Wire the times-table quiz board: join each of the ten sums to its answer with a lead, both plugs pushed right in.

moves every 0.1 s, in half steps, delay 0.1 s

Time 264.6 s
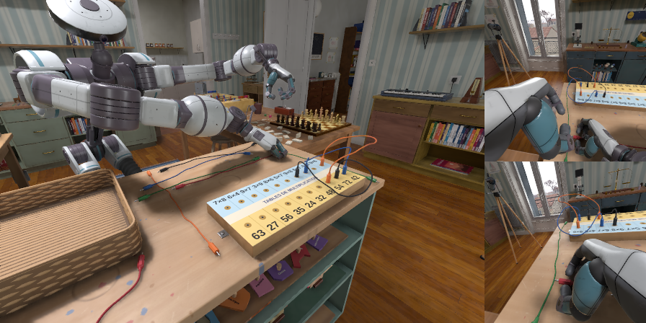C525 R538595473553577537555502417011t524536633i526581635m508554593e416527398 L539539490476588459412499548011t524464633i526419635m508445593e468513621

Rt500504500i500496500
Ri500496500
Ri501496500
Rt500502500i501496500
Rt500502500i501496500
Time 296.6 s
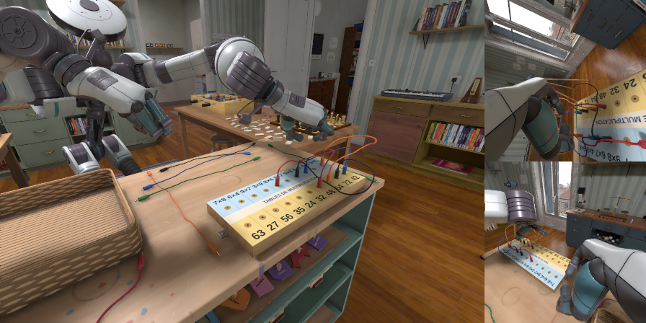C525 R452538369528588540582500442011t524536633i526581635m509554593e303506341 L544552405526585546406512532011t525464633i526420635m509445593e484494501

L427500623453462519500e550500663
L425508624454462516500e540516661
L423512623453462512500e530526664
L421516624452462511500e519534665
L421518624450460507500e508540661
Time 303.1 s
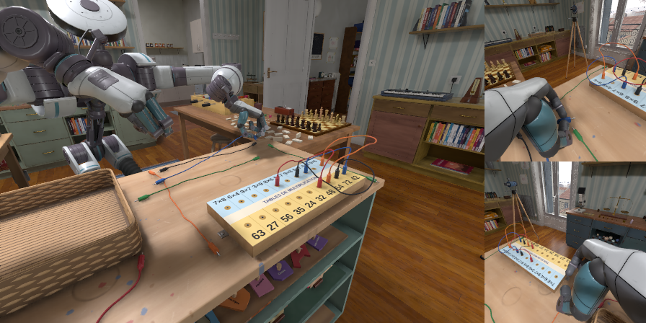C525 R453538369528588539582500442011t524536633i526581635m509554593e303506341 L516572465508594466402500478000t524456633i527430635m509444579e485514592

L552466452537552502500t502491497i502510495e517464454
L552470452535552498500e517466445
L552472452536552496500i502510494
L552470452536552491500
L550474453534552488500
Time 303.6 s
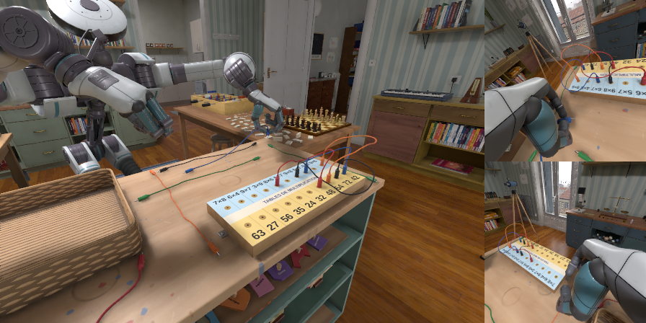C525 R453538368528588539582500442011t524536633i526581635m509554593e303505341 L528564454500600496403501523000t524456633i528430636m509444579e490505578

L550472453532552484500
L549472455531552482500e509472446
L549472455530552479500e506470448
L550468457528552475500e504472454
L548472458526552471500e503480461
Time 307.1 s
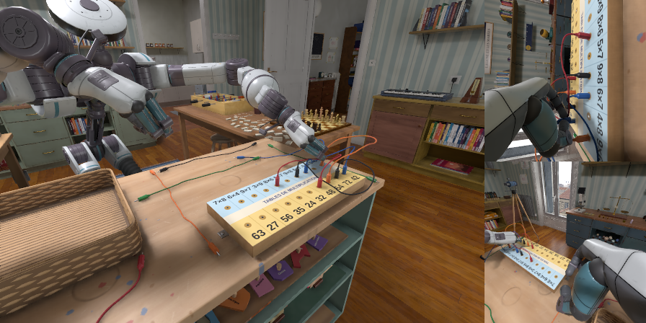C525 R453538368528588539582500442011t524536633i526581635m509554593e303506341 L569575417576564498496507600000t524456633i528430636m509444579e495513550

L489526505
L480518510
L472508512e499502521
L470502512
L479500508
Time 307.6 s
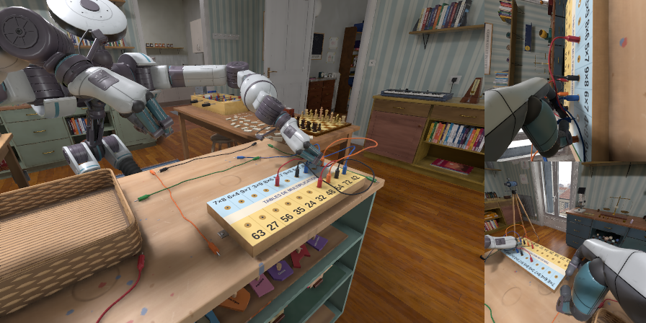C525 R453538369528588540582500442011t524536633i526581635m509554593e303506341 L564579419577564498496508600000t524456633i527430636m509444579e495516553

hold
hold
L500500500
hold
hold
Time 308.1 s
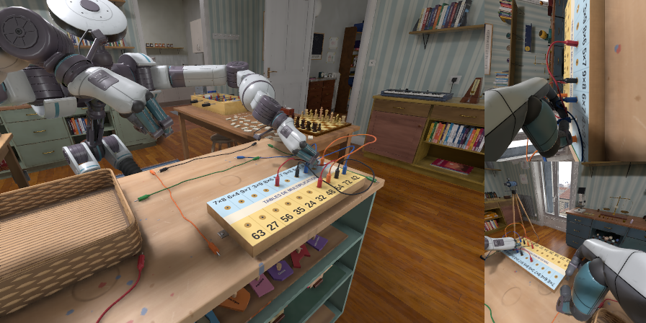C525 R453538368528588540582500442011t524536633i526581635m509554593e303506341 L563579420577564498496508600000t524456633i527430636m509444579e495515554

hold
hold
hold
L501502497503500501500
L503504496507500501500
L504506496509500500500
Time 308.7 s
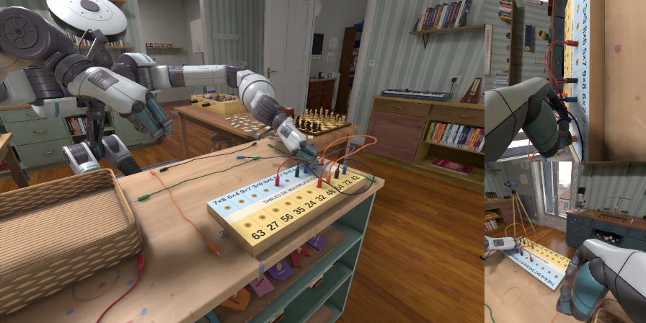C525 R453538369528588539582500442011t524536633i526581635m509554593e303506341 L563579420576565499496506600000t524456633i527430636m509444579e495515553

L504508498509500500500
L499508498
L496506497
L495506498
Li501506497
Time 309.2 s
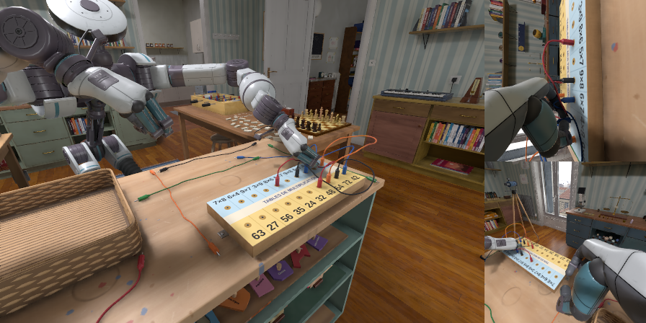C525 R453538369528588539582500442011t524536633i526581635m509554593e303506341 L563580419576565502496502600000t524456633i527430636m509444579e495514551

Lt501494498i501507497
L500504500t501493497i501508496
Lt502492497i502509496
Lt502490496i502510494
L500508500i502511494
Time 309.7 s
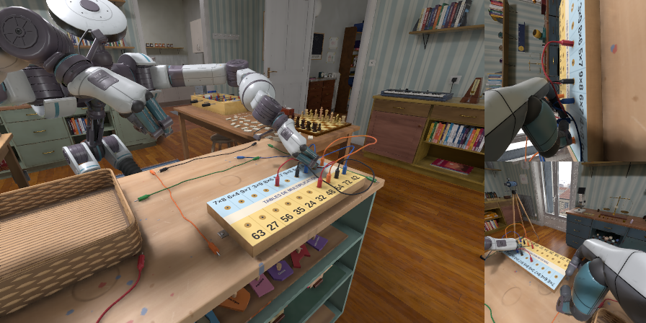C525 R453538368528588539582500442011t524536633i526581635m509554593e303506341 L563581419576565502496502600000t524456633i527430636m509444579e495514551

L503514501
L503520501
L503522501
hold
L501514502
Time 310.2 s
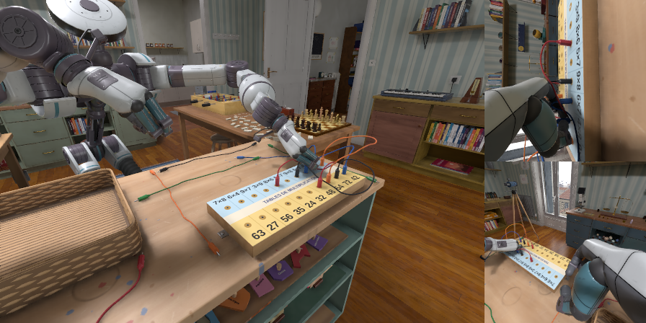C525 R452538369528588539582500442011t524536633i526581635m509554593e303506341 L563582419576564501496502600000t522456633i527430636m509444579e495515550

hold
hold
L501506502t503491496i502510494m500501501
L503498501t502496498i501503496m500501506
L505490502t502502500i500496498m500503510
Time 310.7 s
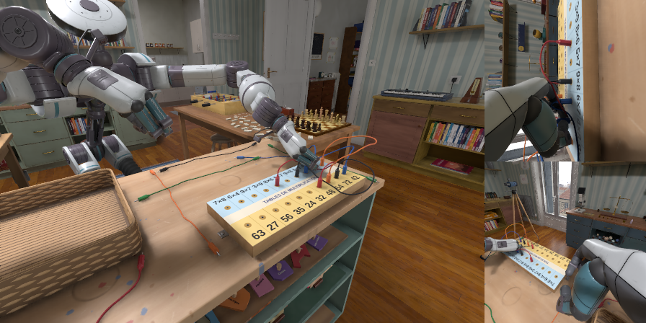C525 R452538369528588539582500442011t524536633i526581635m509554593e303506341 L563582419576565501496502600000t523456633i527430636m509444579e495515550

L510482502t501504500i499494499m500500509e499480498
L512474501t501505501i499494500m500499508
L509474500t500503501m500499506
L505486502i500499500
hold
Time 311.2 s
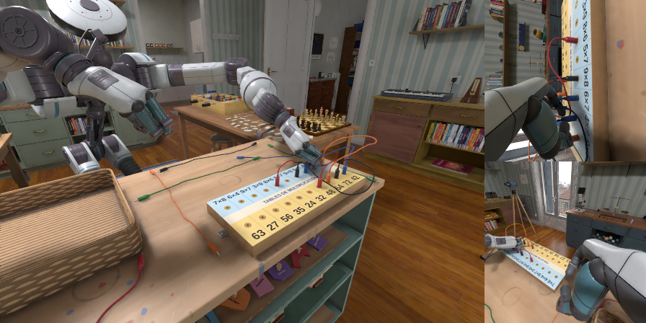C525 R452538368528588539582500442011t524536633i526581635m509554593e303506341 L565577419576565502496502600005t524460633i526423635m509445592e494511550

hold
hold
hold
Lt500495499i500503500
Lt500494499i500505500
hold
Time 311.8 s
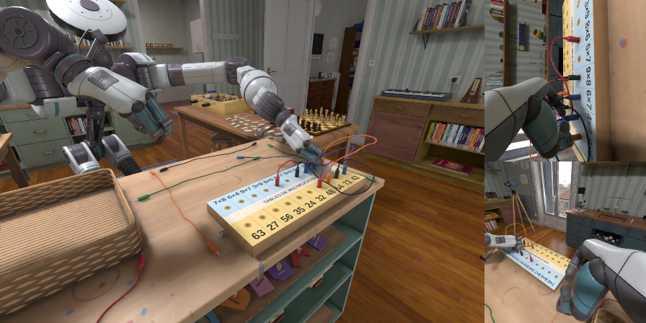C525 R453538368528588539582500442011t524536633i526581635m509554593e303506341 L565577419576565502496502600001t524457633i527426635m509445593e494511550

Lt500497500i501505500
Lt500498500i501505500
Lt500498500i501505500
Lt500499499i500502499m500500499
Lt501494497i501507496m500500497
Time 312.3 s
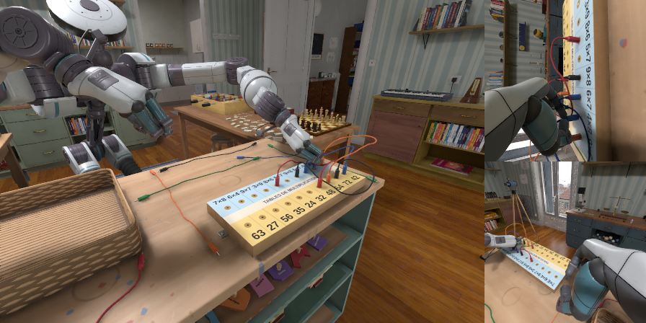C525 R453538368528588539582500442011t524536633i526581635m509554593e303506341 L565577419576565502496502600000t524455634i527431636m509445593e494511550

Lt502489495i502511494m500501496
Lt502487494i503512494m500501496
L500502500i502511494m500500496
Lt501489494m500500496
L500506500t501488494i500513493m500500496
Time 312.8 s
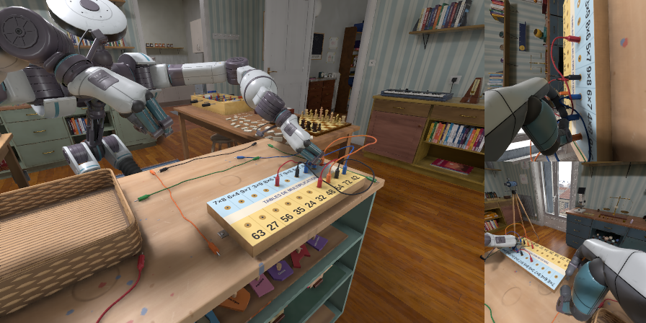C525 R453538368528588539582500442011t524536633i526581635m509554593e303506341 L565577419576565502496502600000t524453633i527432635m509446587e495511550

L500508500t503486493i503513493m500500496
L500512500i503514492m500500496
L500518500m500500496
L501526502t502486492m500500496
L501530502m500499497
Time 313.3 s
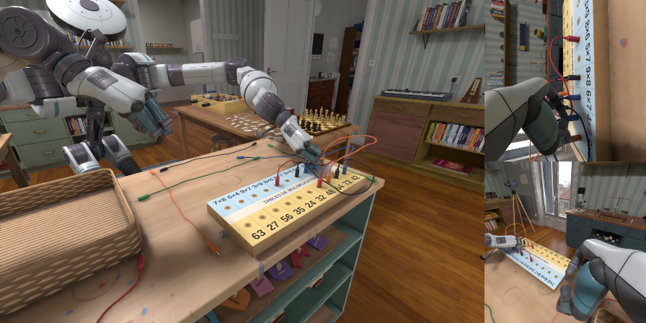C525 R452538369528588539582500442011t524536633i526581635m509554593e303506341 L565578419577564501496502600000t522453633i527432635m509446581e495512550

L502530504
L502530504503500501500
hold
hold
hold
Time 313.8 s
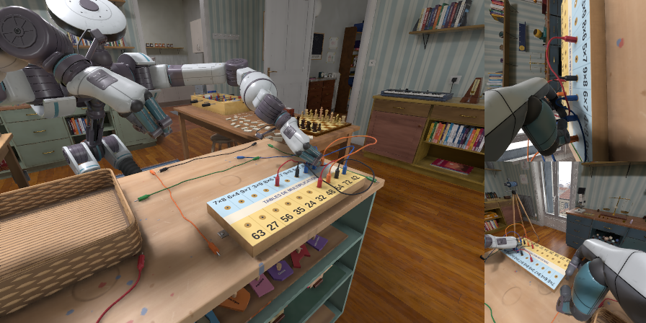C525 R452538369528588539582500442011t524536633i526581635m509554593e303506341 L565579419576565501496502600000t522453632i527432635m509445579e495513550

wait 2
L503516501
L501510502t504492496i502508496m500500503
L500504500t503503500i500496499m500501508
L500500500t502511502i498489500m500502510
Lt502512502i498487500m500500508
L497496499t501511501m499500507
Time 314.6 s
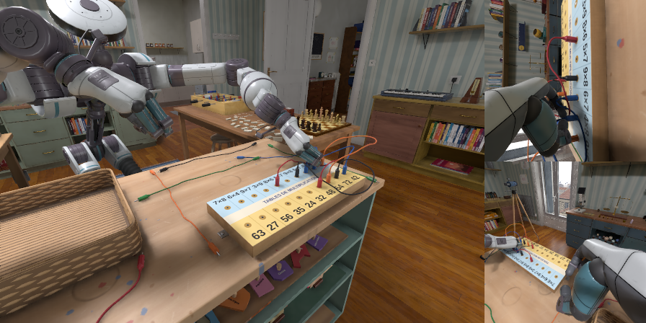C525 R453538369528588539582500442011t524536633i526581635m509554593e303506341 L565579419576565502496502600002t524458633i527425634m509446588e495513550

L488482499t500504500i499496501
L480466501t500500499
L480442501i500501500e497462508
L482424500501500502500i500501500e495448512
L486404507502500517500e492428511
